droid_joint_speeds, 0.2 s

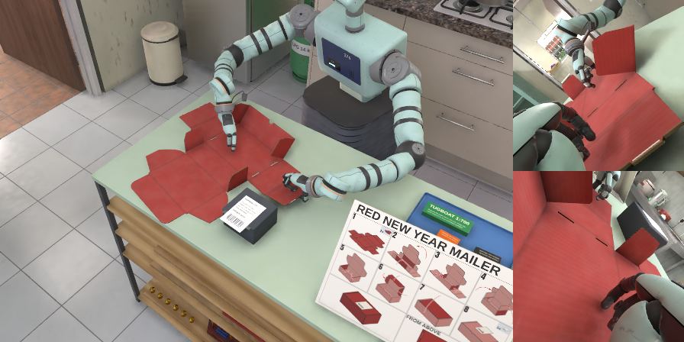R joints 74 39 -44 85 95 -79 12, 608 -47 6, 1 0 -100, 49 87 1, 38, tips 12 5 95, 13 74 97, 5 37 62. L joints 59 60 -31 71 144 -88 -44, 599 262 15, 5 -29 -96, -17 94 -29, 28, tips 13 -11 91, 13 -67 92, 5 -36 63. Torso joints 141. Base. Camera 1315 942 1102, -45 -54 -71, -77 63 1

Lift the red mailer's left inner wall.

[0.00, 0.00, 0.00, 0.00, 0.00, 0.00, 0.00, 0.54, 0.000, 0.000, 0.000, 0.000, 0.000, 0.000, 0.000, 0.000, 0.000, 0.16, 0.08, -0.02, 0.22, -0.01, 0.03, 0.31, 0.65, 0.000, 0.000, 0.000, 0.000, 0.000, 0.000, 0.000, 0.000, 0.000, 0.000, 0.000, 0.000, 0.00]
